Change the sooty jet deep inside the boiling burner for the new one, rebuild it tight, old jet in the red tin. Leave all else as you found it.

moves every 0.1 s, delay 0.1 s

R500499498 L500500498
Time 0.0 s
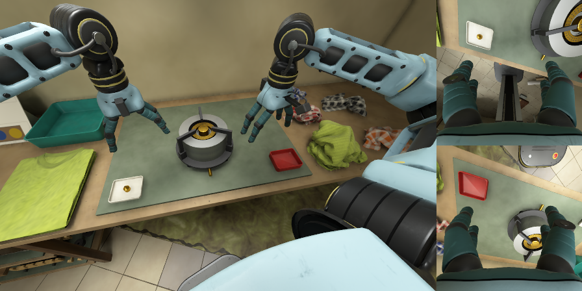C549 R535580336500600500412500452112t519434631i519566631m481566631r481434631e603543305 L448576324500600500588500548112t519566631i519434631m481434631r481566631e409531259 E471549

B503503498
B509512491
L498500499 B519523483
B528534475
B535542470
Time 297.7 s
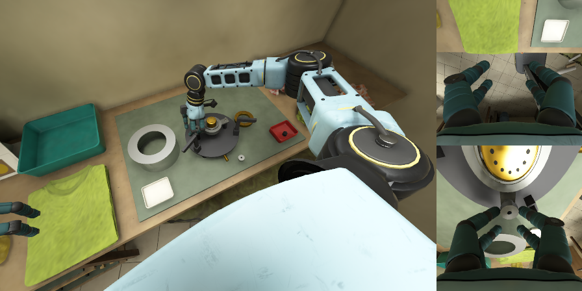C559 R474636350482597481551493414027t518479631i519522631m481521631r481479631e554564337 L399590252502600501589498546062t519539631i519461631m481461631r481539631e386549177 E466559

Rt500511496i500482494m500484494r500516494
Rt500518492i500472486m500474487r500526487
R501500501500513499500t501520492i500470485m500476487r500524487
R500500504501536498500m500485492r500515492e506495500
R499499507502558496500i500472487m500487494r500513494e508493500
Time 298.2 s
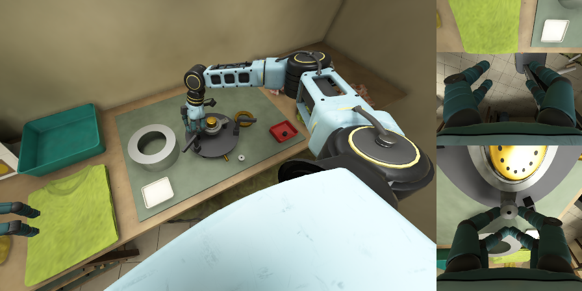C559 R474636350482596481553493415021t518481630i519519631m481505626r481494626e555564337 L399590252502600501589498546062t519539631i519461631m481461631r481539631e386549177 E466559

R501499508502571495500t500517494i500473488m500488495r500512495e507493500
R502500509502575495500t500516494i500474489m500489495r500511495e501494501
R504500508502576496500t500515495i500476490m500491496r500509496
R506499507502576496500t500514495i500479491m500493496r500507496
R508499506502576496500t500513496i500480492m500495497r500505497
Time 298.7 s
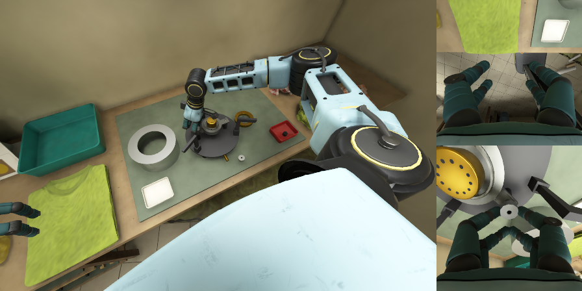C559 R473636354481598503462495407022t519481630i519519631m481506627r481494627e557561337 L399590252502600501589498546062t519539631i519461631m481461631r481539631e386549177 E466559

R509499504502576495500t500512496i500482493m500496498r500504498
R510499502502576495500t500511497i500483494m500497499r500503499e480503501
R507499500502550497500t500506498i500491497m500498499r500502499e484501501
R502499499501504500500t500501500i500501500m500499500r500501500e498499500
R496499497499460502500t500498500i500502500m500502500r500498500e507497500
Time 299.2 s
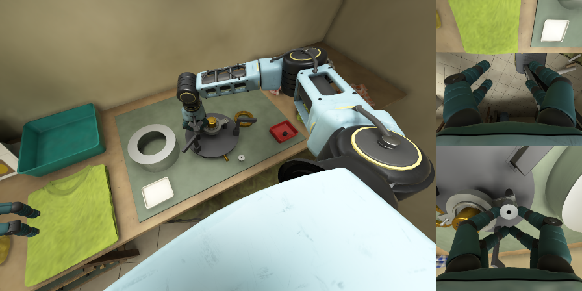C559 R477636356499598517401501486023t518480631i519519631m481506627r481493627e551562337 L399590252502600501589498546062t519539631i519461631m481461631r481539631e386549177 E466559

R494499496498435504500t500496500i500504500m500504500r500496500e515497499
R494499494498427505500i500504500m500504500r500496500e514498499
R494499493499425505500i500502500m500505500r500495500e511499499
R496499492499424505500t500500499m500509502r500491502
R497499491499424505500t500501500m500510503r500490503
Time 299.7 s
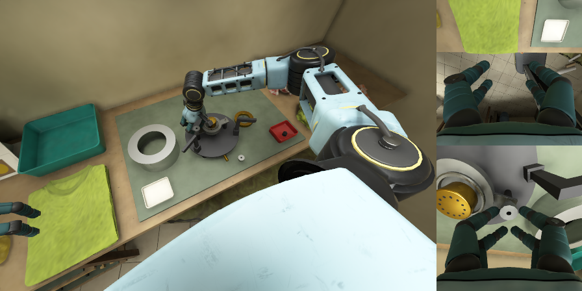C559 R474636354484598508440496420031t518476631i519524631m481511627r481489627e556561337 L399590252502600501589498546062t519539631i519461631m481461631r481539631e386549177 E466559

R500499491498424505500t500501500m500509503r500491503
R502499490498424505500t500500501m500507502r500494502
R503499492498437505500t500499500r500496501
R502499494499460504500
Re495498501
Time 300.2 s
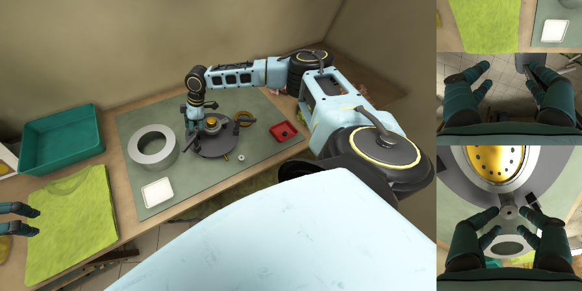C559 R473636350481597484541493409031t518477631i519524631m481522631r481478631e555563337 L399590252502600501589498546062t519539631i519461631m481461631r481539631e386549177 E466559

hold
R501499500500499500500r500499500
Rm500501500
hold
Rt500505500i500495500m500496500r500504500
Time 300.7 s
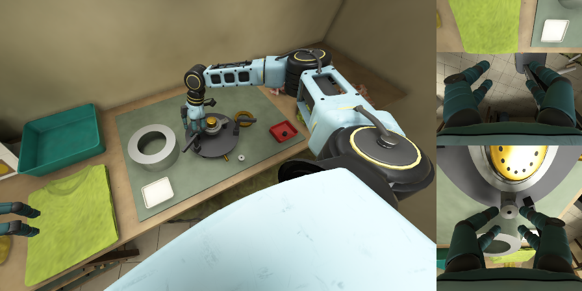C559 R474636350482596480555493417031t518476631i519524631m481523631r481477631e554563337 L399590252502600501589498546062t519539631i519461631m481461631r481539631e386549177 E466559

hold
Rt500505500i500495500m500496500r500504500
Rt500501500i500499500m500499500r500501500
Rt500508497i500487495m500489496r500511496
Rt500516493i500475489m500478490r500522490
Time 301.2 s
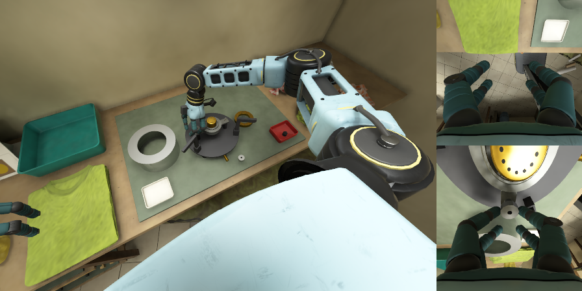C559 R474636350482596480555493417025t518480631i519521632m481520631r481480631e554563337 L399590252502600501589498546062t519539631i519461631m481461631r481539631e386549177 E466559

R501500499500504500500t500521491i500468484m500472486r500528486
R500499502501523498500m500480490r500520490
R499499504501546497500i500468484
R500499507502563496500i500470485m500486493r500513493
R501499508502570496500t500518493i500472487m500488494r500512494
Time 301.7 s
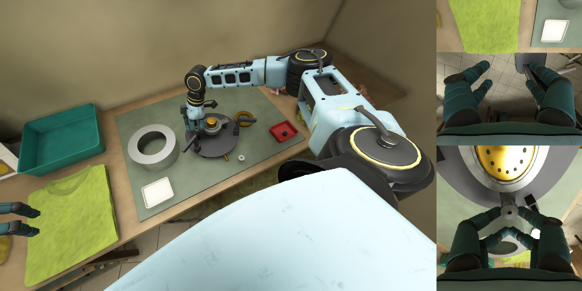C559 R473636350480597485536493407021t518482630i519519631m481505626r481495626e555562337 L399590252502600501589498546062t519539631i519461631m481461631r481539631e386549177 E466559

R503500508502572496500m500489494r500511494e499495501
R504499507502573496500t500517494i500474488m500490495r500510495
R506499507502574496500t501516494i500475489
R506499505502566496500t501512496i500481493m500493497r500507497
R503499502501527499500t500504499i500493498m500498499r500502499
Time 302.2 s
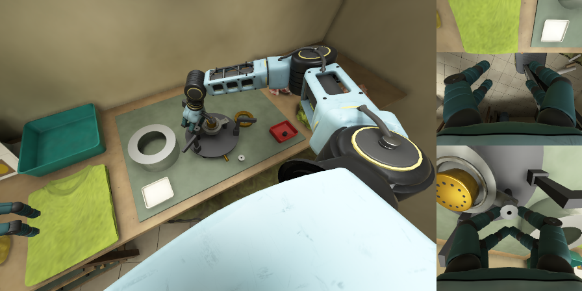C559 R474636355484598509438497421021t518481630i519519631m481506626r481494626e556561337 L399590252502600501589498546062t519539631i519461631m481461631r481539631e386549177 E466559

R499499497499482501500t500499500i500501500m500501500r500499500
R497499494498447503500t500497499i500504500m500503500r500497500e508499499
R497499492498432504500t500497499i500504500m500504500r500496500e505497500
R497499492498428505500m500503500r500497500
R498499491498427506500i500501500m500503500r500497500
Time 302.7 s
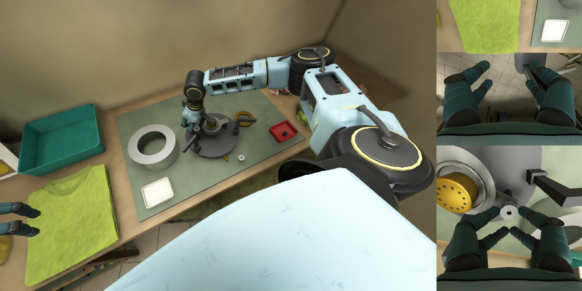C559 R474636354482598505453496412028t518478630i519522631m481509627r481491626e556561337 L399590252502600501589498546062t519539631i519461631m481461631r481539631e386549177 E466559

R500499491498427506500t500500501m500509503r500492503
R502499491498431505500t500500501m500511504r500490504
R503499493499450504500m500510503r500490503
Rm500507502r500493502
R502499498500490501500r500495501
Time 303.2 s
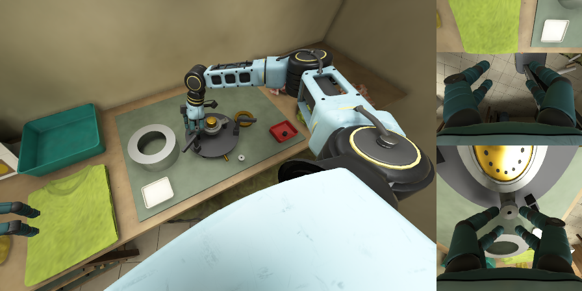C559 R473636350481597482547493412030t518477631i519523631m481519630r481481630e554563337 L399590252502600501589498546062t519539631i519461631m481461631r481539631e386549177 E466559

hold
hold
Rt500499500m500501500
Rt500505500i500496500m500496500r500504500
hold
Ri500496500m500496500
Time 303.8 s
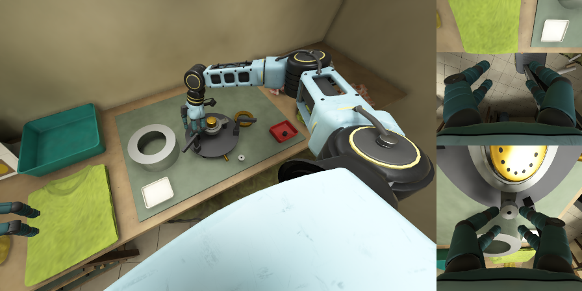C559 R474636350482596480555493417029t518477631i519523631m481522631r481477631e554563337 L399590252502600501589498546062t519539631i519461631m481461631r481539631e386549177 E466559

Rt500499500i500501500m500496500r500504500
Rt500499500i500501500m500496500r500504500
Rm500496500r500504500
Rt500507498i500491498m500493498r500507498
Rt500520492i500471487m500475487r500525487
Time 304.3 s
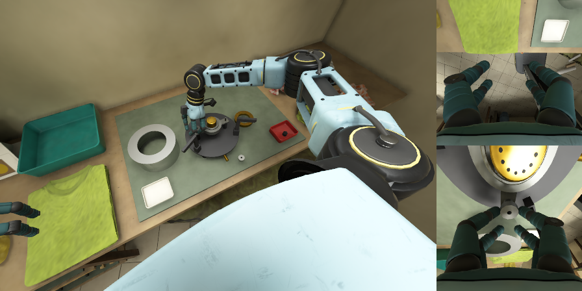C559 R474636350482596480555493417027t518479631i519522631m481516631r481483631e554563337 L399590252502600501589498546062t519539631i519461631m481461631r481539631e386549177 E466559

Rt500530484i500458473m500462473r500538474
Rt500532482i500455468m500466472r500534473
R500499500500512499500t500531483i500456469m500470476r500530477e501496500
R499499503501533498500t500530484m500470477
R499499504502546497500i500457470m500471478r500529478
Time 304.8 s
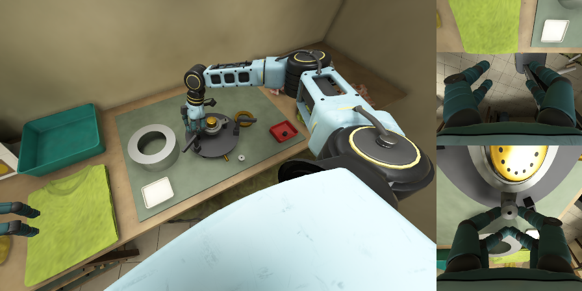C559 R474636350482597481553493415020t518483630i519519630m481505626r481495626e554563337 L399590252502600501589498546062t519539631i519461631m481461631r481539631e386549177 E466559

R500499504502544498500t500529484
R500499504501536498500
R500499503500531498500t501529485i500458472m500472479r500528479
R501499503500529498500e499496501
R501499502501529498500
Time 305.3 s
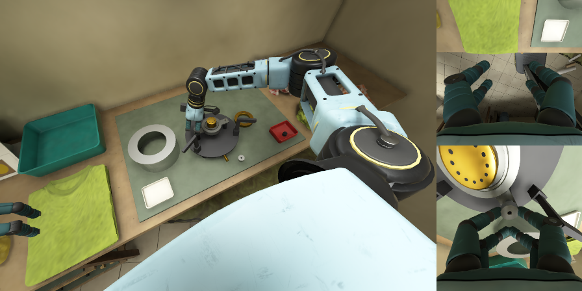C559 R473636352478597494499494400020t518483630i519519630m481505626r481495626e557562337 L399590252502600501589498546062t519539631i519461631m481461631r481539631e386549177 E466559

R502499502501528499500
R502499502501528498500t500528485r500528480
R502499502501528498500
R502499502501528498500
R502499502501525499500
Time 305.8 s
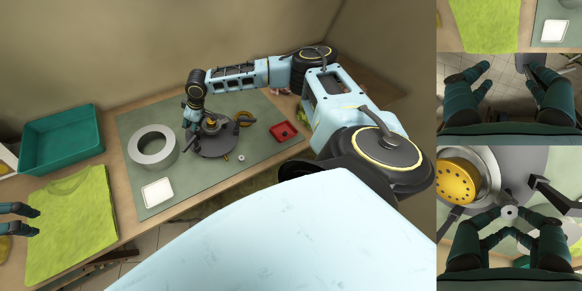C559 R473636354481598504459495409020t519483630i519518630m481505626r481495626e557561337 L399590252502600501589498546062t519539631i519461631m481461631r481539631e386549177 E466559

R502499501501520499500
R502499501500515499500
R500499499500499500500
hold
hold
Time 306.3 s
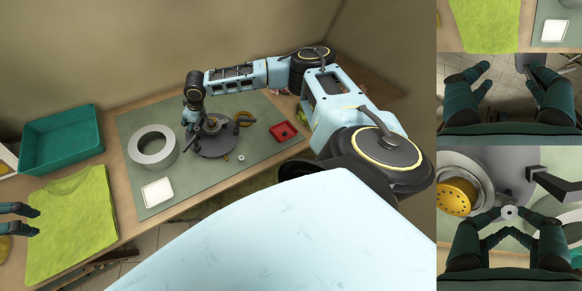C559 R474636355483598509438496422020t518483630i519518630m481505626r481495626e556561337 L399590252502600501589498546062t519539631i519461631m481461631r481539631e386549177 E466559

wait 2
Rt500524488i500463478m500476483r500524483
Rt500511496i500483493m500489494r500511494
Rt500499500i500501500m500501500r500499500
Rt500497500i500503500m500503500r500497500
Rt500496500i500505500m500504500r500496500
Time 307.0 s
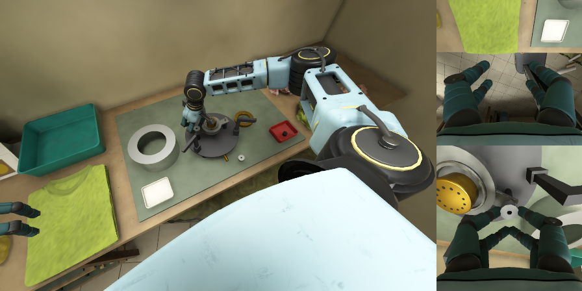C559 R474636354483598508442496419022t519481630i519519631m481506627r481494627e556561337 L399590252502600501589498546062t519539631i519461631m481461631r481539631e386549177 E466559

R501500499t500497500m500503500r500496500
Ri500502500
Rm500509502r500491502
R502499500m500512503r500489503
R502487499m500511503r500489503
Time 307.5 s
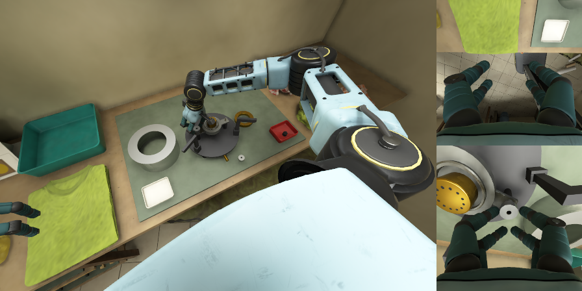C559 R474636354483598508442496419030t519477630i519524631m481511627r481488627e556561337 L399590252502600501589498546062t519539631i519461631m481461631r481539631e386549177 E466559

R504472498500498500500t500497501i500503501m500510503r500490503
R517465490500489500500
R535469480500478500500i500502500
R551485471500467499500i500501500m500503500
R561501465500461499500
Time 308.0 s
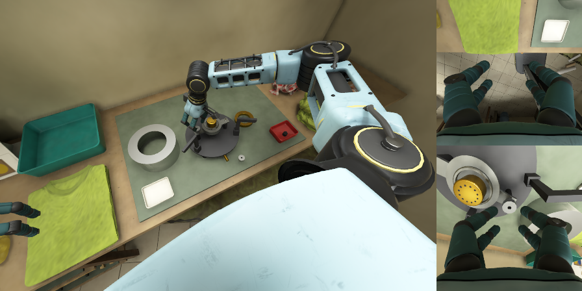C559 R479627352482598506450497413035t519474631i519526631m481525631r481475631e563558336 L399590252502600501589497546062t519539631i519461631m481461631r481539631e386549177 E466559

R565513462500458499500m500501500r500499500
R566518462500457499500
R565522462500458499500
R563526462500459499500
R556537466500463499500
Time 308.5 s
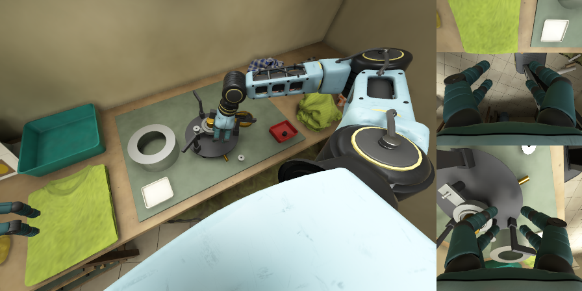C559 R504631337482598497506498400036t519474631i519526631m481526631r481474631e587557326 L399590252502600501588498546062t519539631i519461631m481461631r481539631e386549177 E466559

R545547472500470499500
R531550481500480499500
R518544489500489499500
R508529495
R503515498500498500500
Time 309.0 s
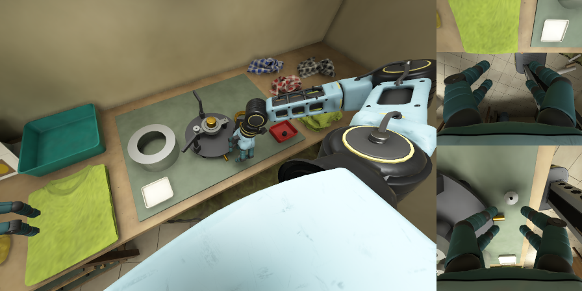C559 R521648327485598490544498410036t519474631i519526631m481526631r481474631e595558318 L398590253502600501589498546062t519539631i519461631m481461631r481539631e385549178 E466559

hold
hold
hold
hold
hold
